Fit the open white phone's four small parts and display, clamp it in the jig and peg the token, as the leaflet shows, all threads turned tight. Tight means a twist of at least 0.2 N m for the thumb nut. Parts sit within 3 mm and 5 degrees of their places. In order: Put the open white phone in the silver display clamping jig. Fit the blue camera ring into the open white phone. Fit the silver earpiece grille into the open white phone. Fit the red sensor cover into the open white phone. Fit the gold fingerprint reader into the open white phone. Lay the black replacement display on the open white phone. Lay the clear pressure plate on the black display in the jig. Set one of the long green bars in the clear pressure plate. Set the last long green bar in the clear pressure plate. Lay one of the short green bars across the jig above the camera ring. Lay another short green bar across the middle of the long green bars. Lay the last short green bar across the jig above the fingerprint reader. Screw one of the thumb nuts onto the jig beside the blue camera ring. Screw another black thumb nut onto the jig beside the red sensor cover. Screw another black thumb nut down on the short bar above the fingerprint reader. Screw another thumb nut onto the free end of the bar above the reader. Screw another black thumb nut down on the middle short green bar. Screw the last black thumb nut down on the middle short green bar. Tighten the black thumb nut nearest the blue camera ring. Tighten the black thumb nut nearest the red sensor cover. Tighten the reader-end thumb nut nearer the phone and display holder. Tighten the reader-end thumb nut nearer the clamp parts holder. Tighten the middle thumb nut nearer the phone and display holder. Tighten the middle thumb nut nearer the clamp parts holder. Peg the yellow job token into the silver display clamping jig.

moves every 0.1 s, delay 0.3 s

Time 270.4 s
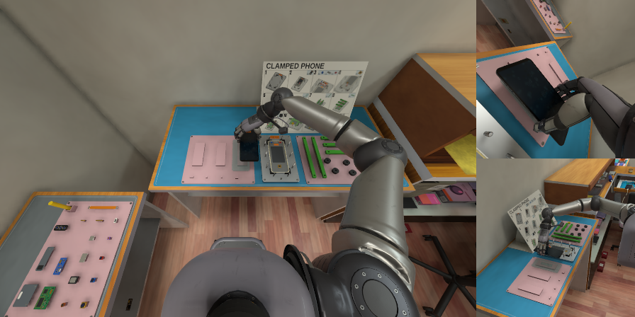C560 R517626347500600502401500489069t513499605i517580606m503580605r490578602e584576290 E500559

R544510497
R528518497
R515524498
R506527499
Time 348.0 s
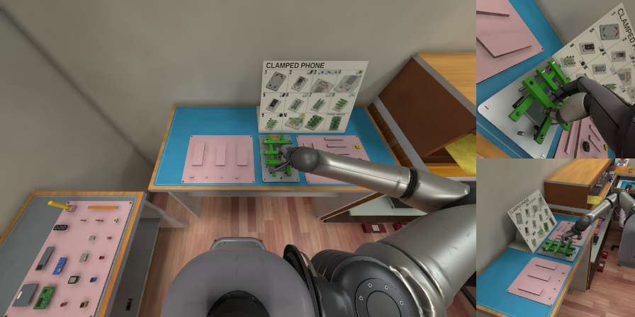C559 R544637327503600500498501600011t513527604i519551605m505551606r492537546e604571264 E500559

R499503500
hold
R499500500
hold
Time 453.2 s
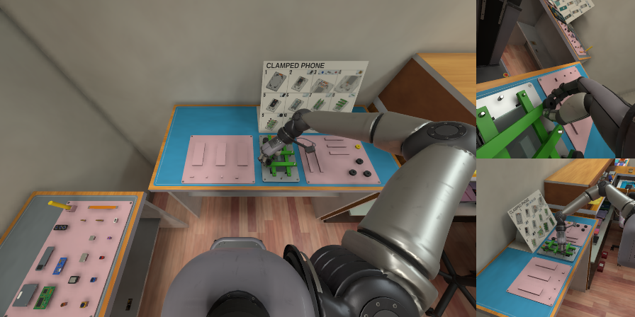C559 R530636327500600495406499467017t512524605i520555606m505553605r491536547e586555287 E500559

R499501500500512499500
R500501500500533498500e502477488
R500501500500554497500
R500501500501567497500
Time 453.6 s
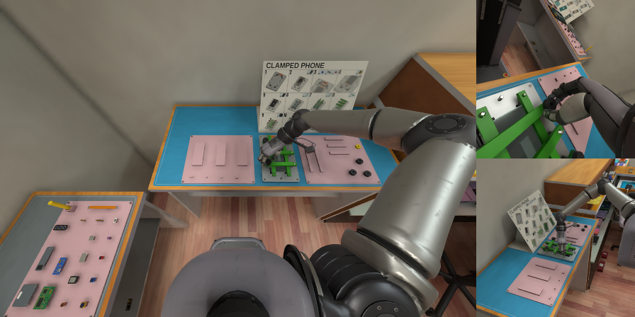C560 R530636327500600495405499469017t512524605i519554605m505552605r491536547e583550288 E500559

R499501500501572497500
R499500500500574497500
R499500500500574497500t505519494i499490497m500495498
R500500500500575497500e442460510
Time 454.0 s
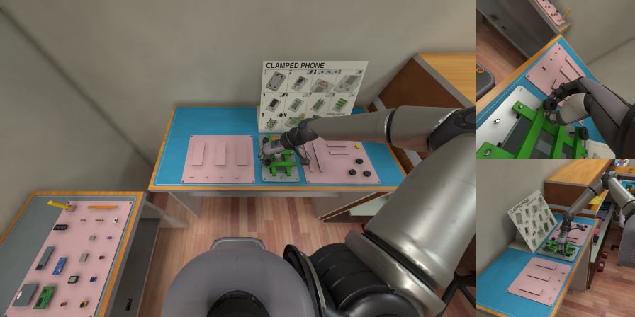C559 R530636327501600496405502532017t510523604i519553605m505552605r491536547e584540282 E500559

R500500500501575496500
R501500500501574495500t508520495m500496499e423475516
R500500500501574495500
R500500499501574495500e417490510
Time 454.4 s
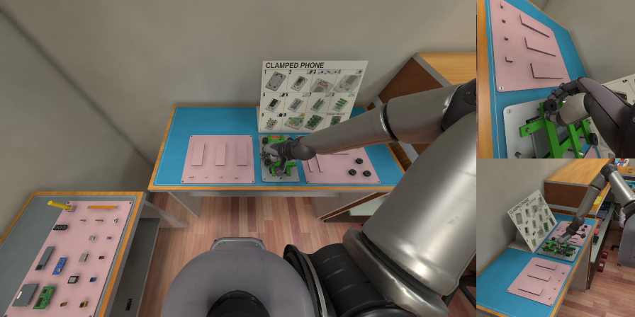C559 R529636327499600495459505591017t508522604i520551605m505552604r491536547e568527283 E500559

R500500498502562496500t504510498i499496499m500498499
R500499497504540498500t499500500i500499500m500500499
R500499497505508500500t499498500i500501500m500501500
R500499498504475501500t500497500i500502500m500502500
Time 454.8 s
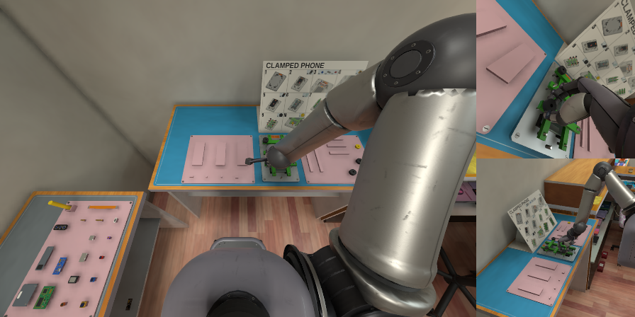C559 R531636327500600496536504593017t509522605i520552605m505552605r491536547e543522287 E500559

R500499498502451501500t501496500i500503500m500503500
R500499498501438501500t501495500i500506500m500506500r500499502
R499499498500433500500t503498500r500498505
R499500498500432500500m500504500r500498506
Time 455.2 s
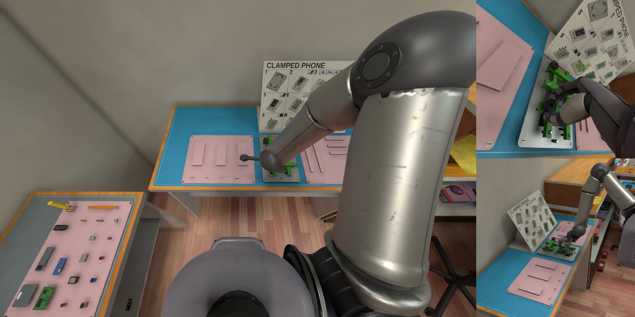C560 R531636327500600500527500596023t508519605i520555605m505555605r491536547e546522287 E500559

R499500499501431500500t503501500i500502500r500499505
R500500499501431500500r500499503
R501500499501431500500r500500502
R503500499501431499500e554555490
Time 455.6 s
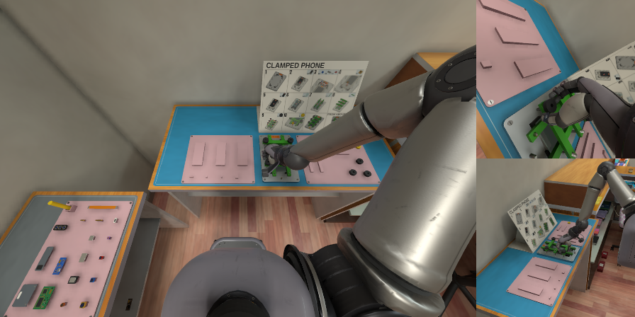C560 R530636326499600499454500589031t511517605i520560605m505560605r491534553e569527283 E500559

R503500500501432499500
R502499500501432499500
R501499500500432500500
R500499499500431500500
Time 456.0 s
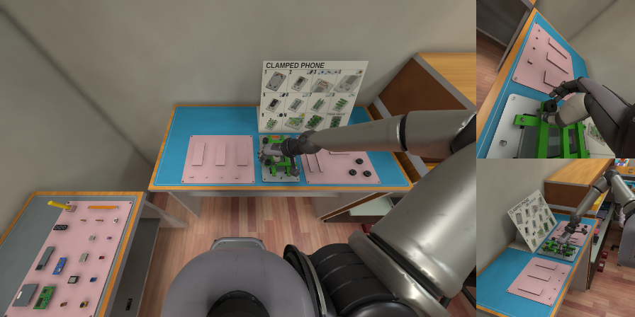C559 R530636326500600500405500531031t512518605i520560605m505560605r491534555e588543279 E500559

R499499499499431500500
R498499498499431500500
R498499498499431500500t500507500i500495500m500496501
R498499498499431500500
